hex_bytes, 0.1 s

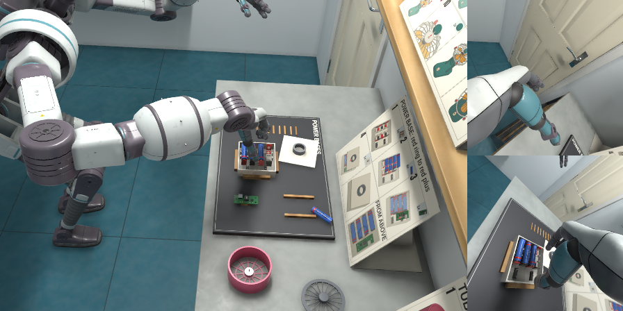R 118 1026 1033, 32 94 -9, 35 -3 94, 49, tips 21 11 153, 22 105 155, 8 54 92. L 114 880 1553, 62 46 -63, -51 -37 -77, 119, tips 21 14 152, 30 -130 154, 6 -130 154. Base. Camera 1131, 3 72 69, 100 -4 0

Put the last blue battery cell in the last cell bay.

7517BB8298638BD96B978800800800800800800800800800800800800800800800000800800800800800800800800800800800800
